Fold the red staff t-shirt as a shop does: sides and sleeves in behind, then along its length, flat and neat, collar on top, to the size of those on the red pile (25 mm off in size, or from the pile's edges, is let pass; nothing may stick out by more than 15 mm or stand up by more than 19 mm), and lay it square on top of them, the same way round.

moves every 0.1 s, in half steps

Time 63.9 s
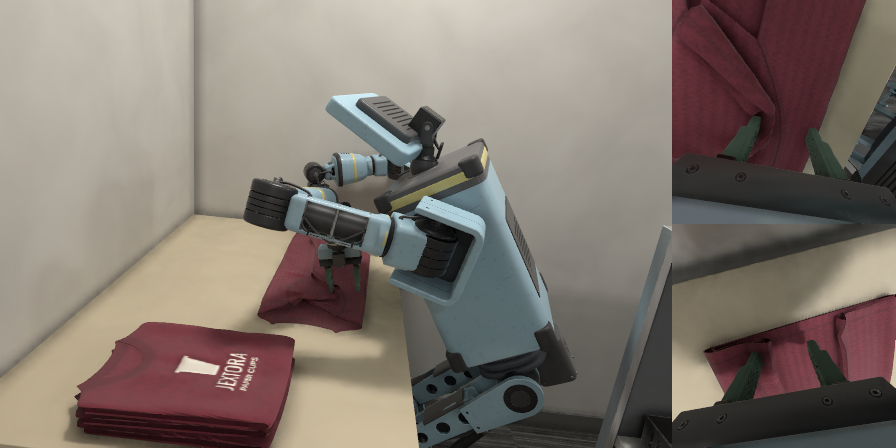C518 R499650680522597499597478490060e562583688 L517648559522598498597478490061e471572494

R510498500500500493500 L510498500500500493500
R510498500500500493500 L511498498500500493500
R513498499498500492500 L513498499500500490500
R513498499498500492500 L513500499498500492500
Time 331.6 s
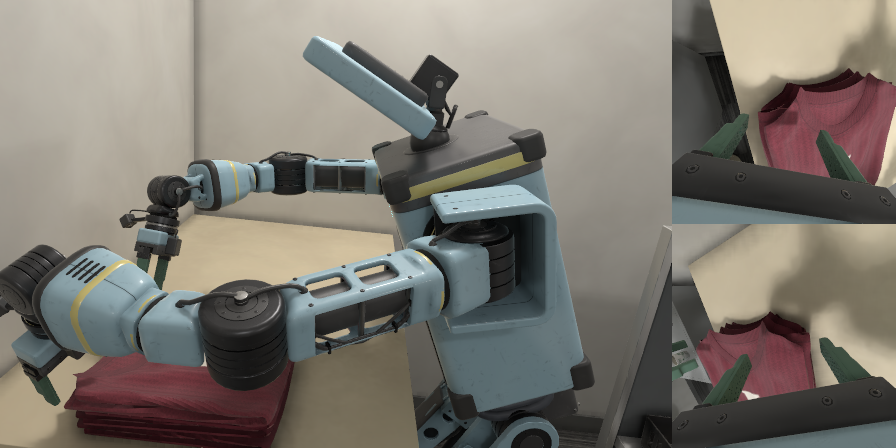C518 R410626485491591460505540591090e474570557 L407629421503593536541466585090e479576376

R491556489 L501538506
R494548491 L501534506
R497536493 L499526504
R499528497 L501518503
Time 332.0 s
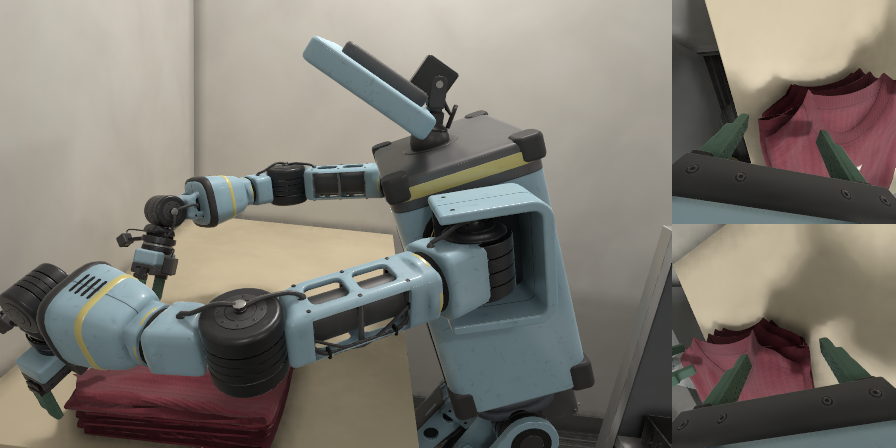C518 R409636484491591460505540591090e474575553 L407636422503593536541466585090e479579377

L502510501
R500504500
hold
hold
R503500492 L503500507
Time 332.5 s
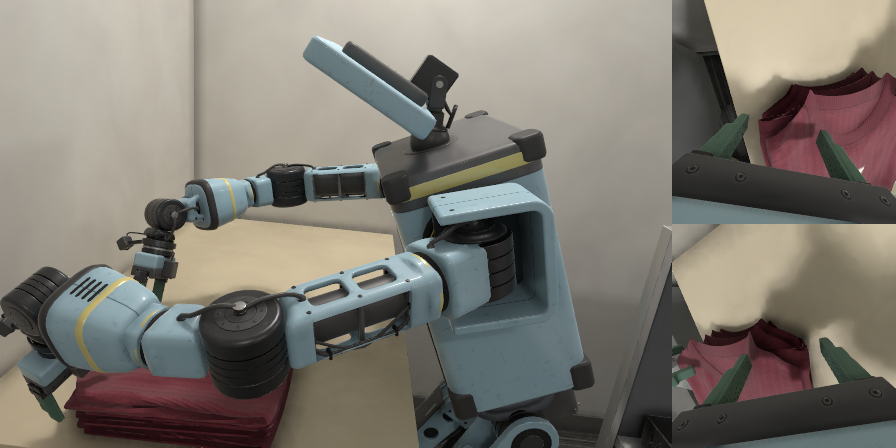C518 R409637483490591460505540591090e474576553 L407637422502593536541466585090e479580378

R506498485e498492496 L505498513
R507496483e496490495 L506498516
R505494486 L505496513
R503490488 L504490512
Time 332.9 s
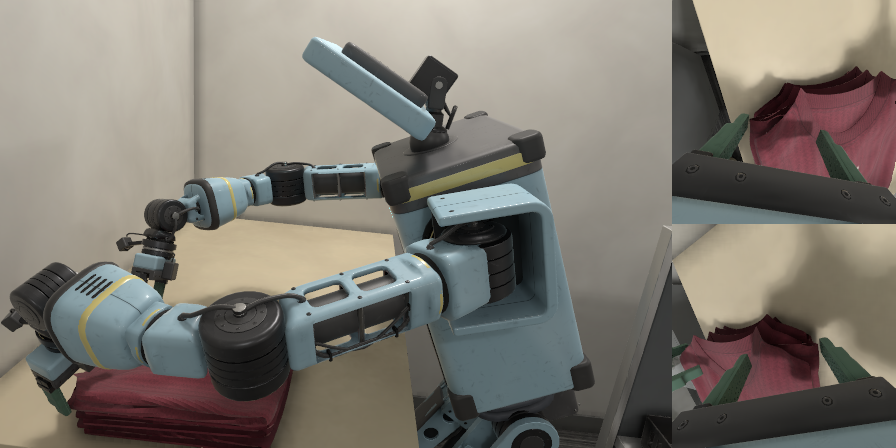C518 R410636480490591460505540591090e473575552 L409636425502593536541466585090e479580377

R502486489 L505486511
R502488487 L507488512
R501492484 L508492513
R500496483 L509496516
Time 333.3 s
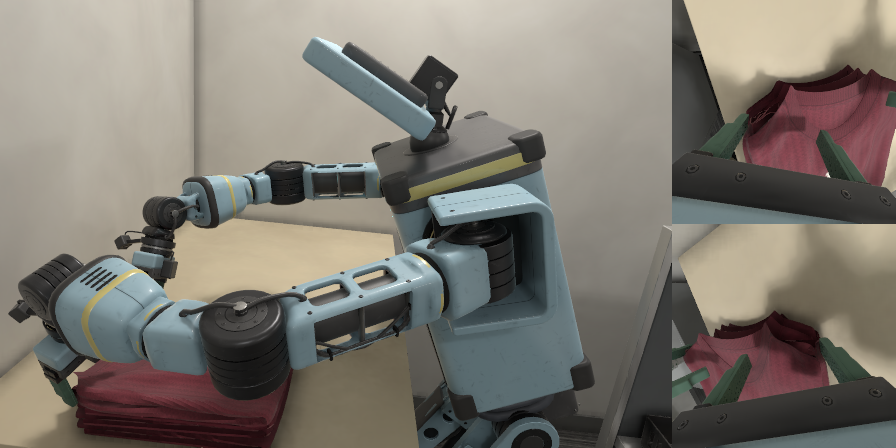C518 R410634477490591460505540591090e473574550 L410634428502593536541466585090e479579377

R500498483 L509498516
R501500488 L507500512
hold
hold
hold
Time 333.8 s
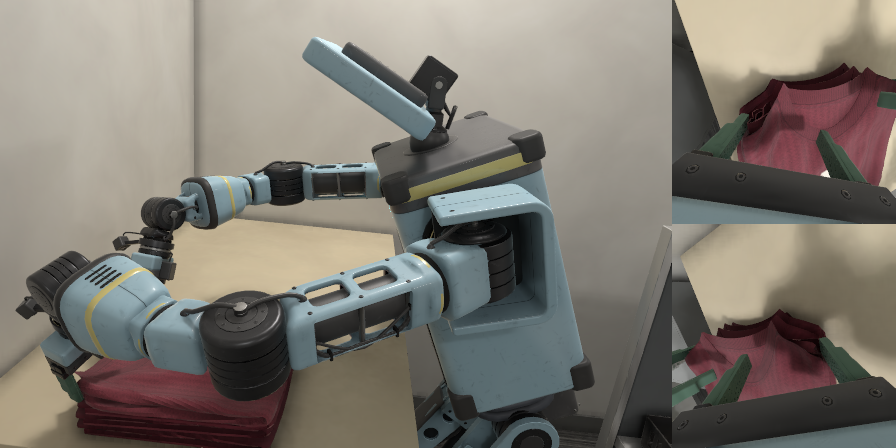C518 R410634475490591460505540591090e473574548 L411634430502593536541467585090e479579376

R499500504 L497500493
R499498512 L493500488
R500498522 L489498480
R498498528 L487496477
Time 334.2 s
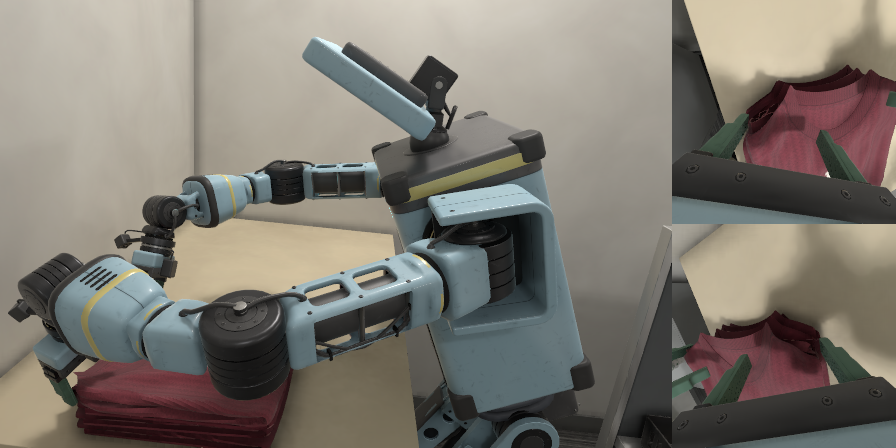C518 R410633478490591460505540591090e473574550 L409633427502593536541466585090e479579377

R496494527 L488494475
R496492524 L490492476
R495490521 L490490479
R495492514 L493492485
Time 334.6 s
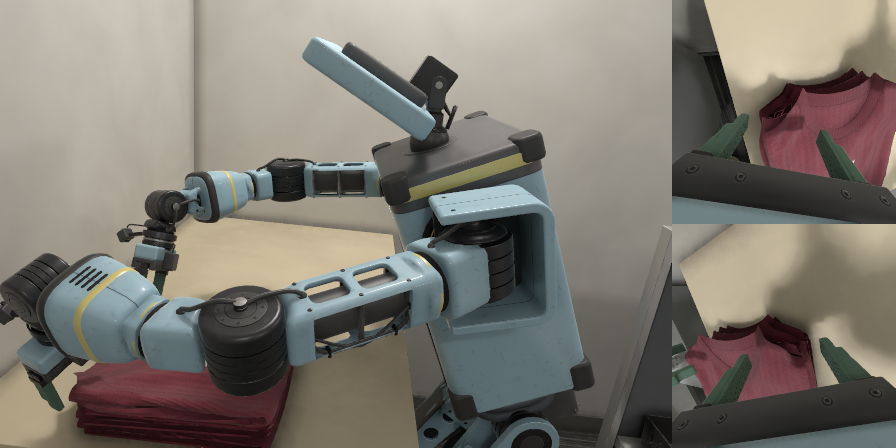C518 R409632483490591460505540591090e473573554 L407632422502593536541466585090e479578377

R497496508 L496496495
hold
R500500500
hold
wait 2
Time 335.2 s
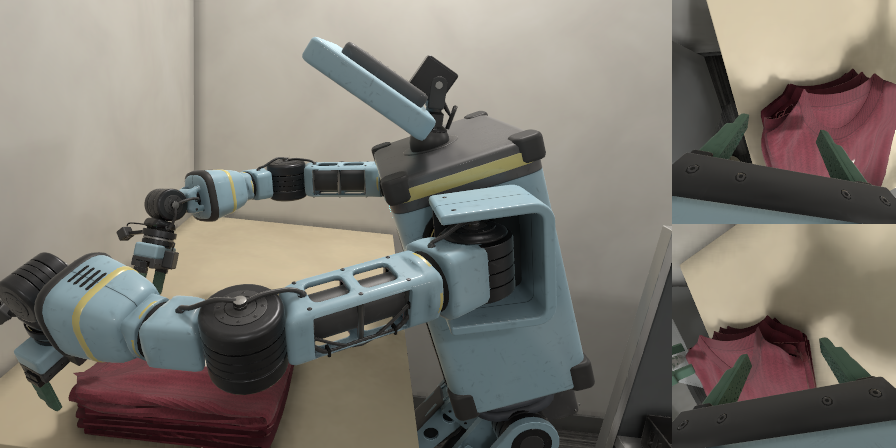C518 R409631484490591460505540591090e473573554 L407631421502593536541466585090e478578377

R502488504500500500460 L501492498500500500460
R504476508500500500460 L499484497500500500460
R507460515500500500460 L499474494500500500460
R510452517500500500460 L502468494500500500460
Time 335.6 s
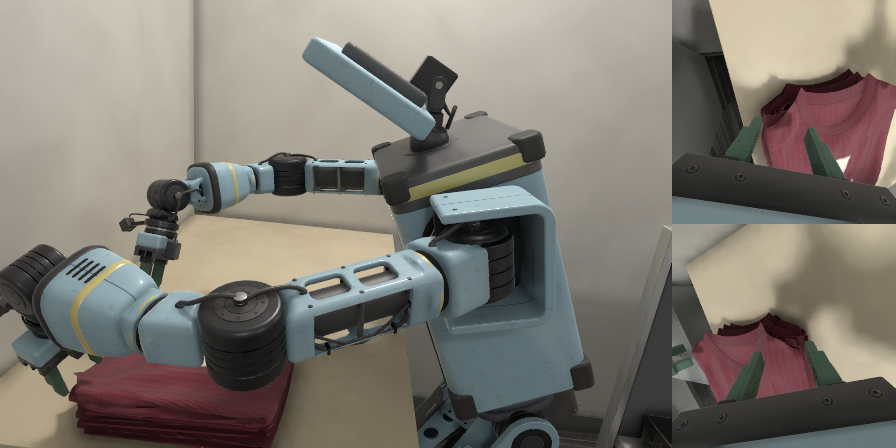C518 R410625486490591460505540591047e474570557 L407627421502593536541466585050e478576376

R514448519500500500460 L501462491500500500460
R519450518500500500470 L502460489500500500467
R522456517503500499500 L502460489
R526462518504500498500 L503462488
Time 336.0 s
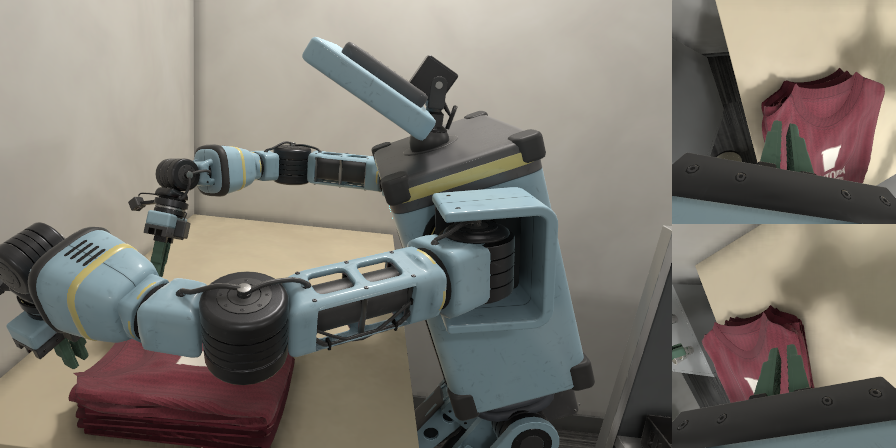C518 R414615490490592461505539592010e475565564 L407619418502593536541466585009e479572374

R529466518506500499500 L502464487496496499500
R532468517506500499500 L501466484491492499500
R536470515506500499500 L504468483489490498500
R540470516507500497500 L505468482489490498500
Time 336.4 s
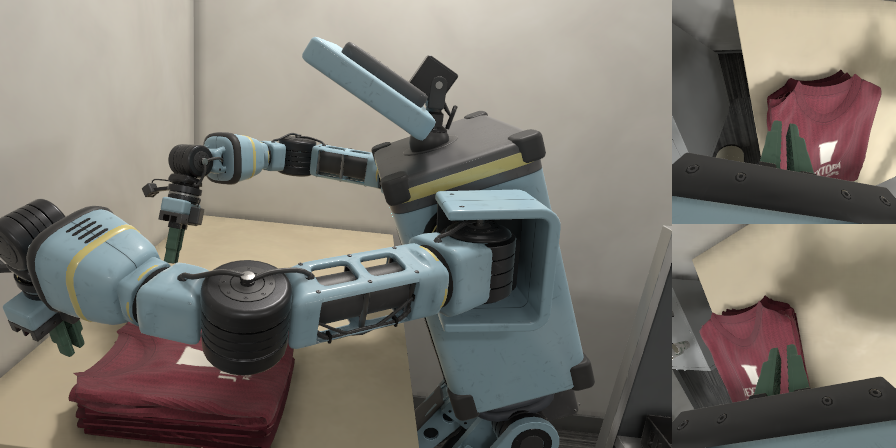C518 R422608493491593465506535593010e477560570 L408612415501595530535471589009e479568373

R546470514508500498500 L508468481489490498500
R549472514e514472526 L506468480488490499500
R551474513506500499500 L507468478488490499500
R555476511507500497500 L509468480490490500500
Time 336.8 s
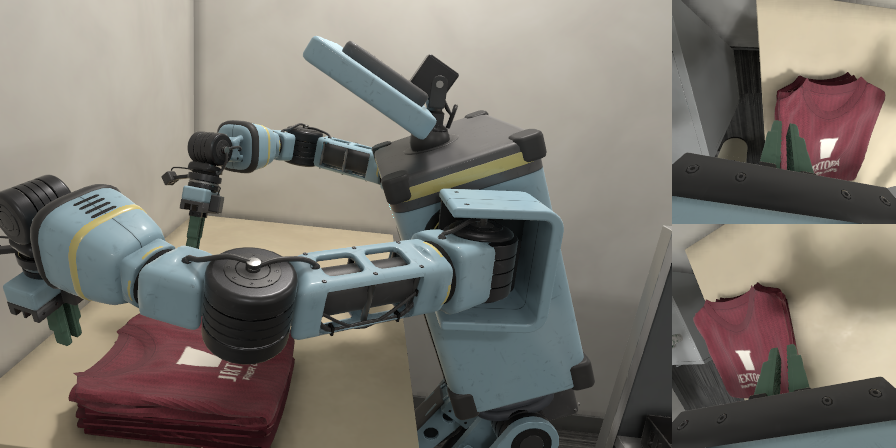C518 R432602496491595470506531595010e481555576 L409604411500598522528479594009e480563371

R561478510507500497500 L511474476489490498500
R563478511506500499500 L511472476489490498500
R568480510506500499500 L513472475489490498500
R571482510507500497500 L514472476490490500500
